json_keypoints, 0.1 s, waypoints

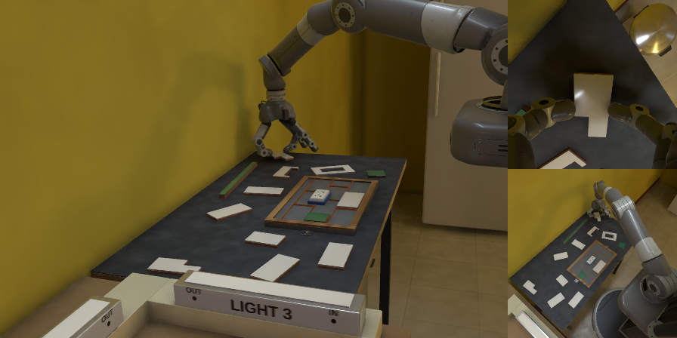R 726 -308 19, 0 -2 -100, -60 -80 1, 39, tips 0 -33 158, 30 115 164, 0 30 160, -30 116 164. Base. Camera 50 1175 462, 44 -85 -29, -89 -45 -5
{"arm": {"points": [726.5, -306.2, 139.1, 744.2, -284.5, 18.7, 708.3, -331.7, 19.5], "thumb": [0.0, -33.0, 158.4], "index": [30.3, 114.9, 164.5], "middle": [0.0, 29.6, 160.3], "ring": [-30.3, 116.2, 164.2]}, "base": [0.0, 0.0, 0.000]}

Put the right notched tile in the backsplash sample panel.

{"arm": {"points": [727.1, -306.8, 139.1, 739.5, -290.4, 18.8, 713.0, -325.8, 19.4], "thumb": [0.0, -31.8, 157.4], "index": [30.3, 110.9, 168.1], "middle": [0.0, 25.4, 158.7], "ring": [-30.3, 111.9, 167.2]}, "base": [-0.1, 0.0, 0.001]}
